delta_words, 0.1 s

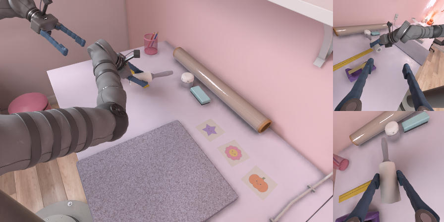R -87 584 752, 52 75 42, 37 25 -90, 49. L -364 441 763, 80 47 -37, -35 -13 -93, 92. Camera 652, 4 73 68, 100 -5 0

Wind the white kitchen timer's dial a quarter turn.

R left 11 down 2 near 36 tipnear 8 ccw 6 tipright 4 close 16 L right 0 tipaway 0
